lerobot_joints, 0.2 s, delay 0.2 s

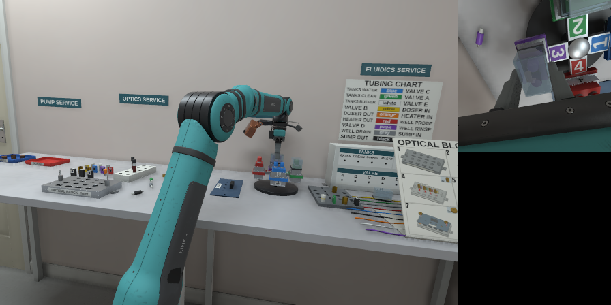R joints 39 19 70 0 91 -112, 671 -502 134, 0 0 -100, -95 30 0, 39. Base. Camera -320 -126 312, 97 -15 -17, -14 -99 5
{"j1.pos": 39.5, "j2.pos": 19.3, "j3.pos": 69.6, "j4.pos": 0.0, "j5.pos": 90.8, "j6.pos": -112.2, "grip.pos": 35, "forward.pos": 0.0, "left.pos": 0.0, "turn_left.pos": 0.0}

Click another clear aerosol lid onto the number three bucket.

{"j1.pos": 39.5, "j2.pos": 19.3, "j3.pos": 68.5, "j4.pos": 0.0, "j5.pos": 91.9, "j6.pos": -112.2, "grip.pos": 27, "forward.pos": 0.2, "left.pos": 0.0, "turn_left.pos": 0.0}
